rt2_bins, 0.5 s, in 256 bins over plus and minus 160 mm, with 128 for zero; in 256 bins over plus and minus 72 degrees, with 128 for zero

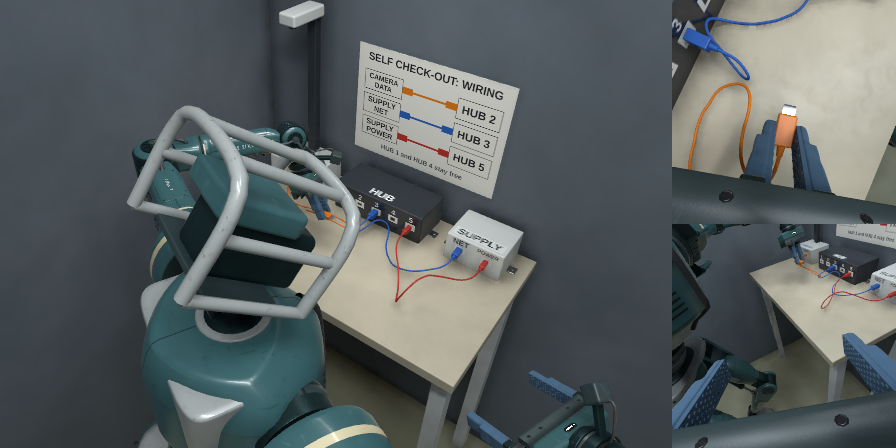R 338 -226 1126, -3 92 -38, 100 6 5, 110. L 404 448 968, 24 -31 -92, -80 -60 -1, 17. Base. Camera -104 -486 1808, 39 67 -64, 87 -49 3

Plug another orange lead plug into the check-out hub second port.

0 128 128 128 128 128 128 0 148 133 128 128 128 164 255 128 128 128
